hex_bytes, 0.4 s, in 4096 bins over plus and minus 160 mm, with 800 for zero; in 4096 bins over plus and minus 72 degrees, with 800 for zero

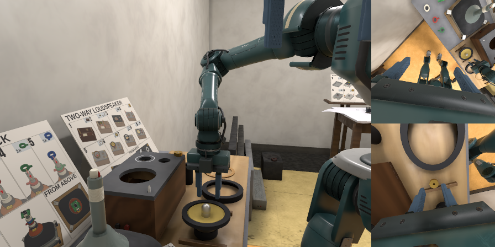R 61 358 673, 1 100 -1, 96 -1 -29, 40. L 131 -27 285, 0 100 0, -38 0 93, 110. Base. Camera 417, 0 23 97, 100 1 0

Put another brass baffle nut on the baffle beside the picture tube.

80280D85A7FF7FE7E6A29800800800800800800000800800800
